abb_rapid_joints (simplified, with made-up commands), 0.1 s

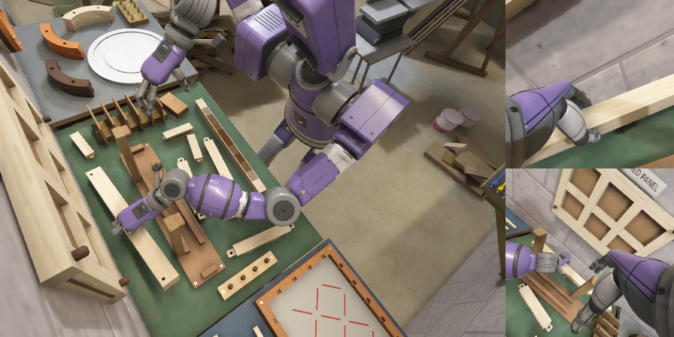R joints 24 134 33 127 107 -58 60, 427 -191 385, 0 0 -100, 100 0 0, 96, tips 15 -12 123, 23 106 124, 6 106 125, -10 41 66. L joints 86 1 -65 67 13 -61 62, 656 -112 69, 20 -16 -97, -97 8 -21, 41, tips 15 -18 124, 23 -75 125, 6 -74 125, -10 -43 56. Torso joints 399. Base. Camera 689 253 927, -45 -26 -85, -70 70 15
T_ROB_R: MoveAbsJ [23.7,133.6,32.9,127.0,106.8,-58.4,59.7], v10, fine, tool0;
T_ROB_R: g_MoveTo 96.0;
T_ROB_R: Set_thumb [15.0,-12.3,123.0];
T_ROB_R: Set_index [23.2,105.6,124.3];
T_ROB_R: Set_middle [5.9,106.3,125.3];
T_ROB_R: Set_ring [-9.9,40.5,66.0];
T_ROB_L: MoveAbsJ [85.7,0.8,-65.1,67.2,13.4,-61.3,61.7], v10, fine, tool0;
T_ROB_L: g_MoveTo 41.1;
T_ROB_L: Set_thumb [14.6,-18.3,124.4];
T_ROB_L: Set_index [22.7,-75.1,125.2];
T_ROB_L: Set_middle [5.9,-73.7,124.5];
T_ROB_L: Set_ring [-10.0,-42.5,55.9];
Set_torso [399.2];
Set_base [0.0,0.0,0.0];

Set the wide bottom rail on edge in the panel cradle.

T_ROB_R: MoveAbsJ [23.7,133.6,32.8,127.1,106.7,-58.4,59.7], v10, fine, tool0;
T_ROB_R: Set_thumb [14.9,-12.0,123.1];
T_ROB_R: Set_index [23.3,105.6,124.3];
T_ROB_R: Set_middle [5.4,106.3,125.3];
T_ROB_R: Set_ring [-9.9,40.5,65.8];
T_ROB_L: MoveAbsJ [87.4,1.2,-64.3,69.6,15.2,-64.3,60.8], v150, fine, tool0;
T_ROB_L: g_MoveTo 26.1;
T_ROB_L: Set_thumb [20.4,-64.9,105.1];
T_ROB_L: Set_index [20.7,-49.6,118.2];
T_ROB_L: Set_middle [5.5,-52.6,116.1];
T_ROB_L: Set_ring [-9.9,-42.6,55.8];
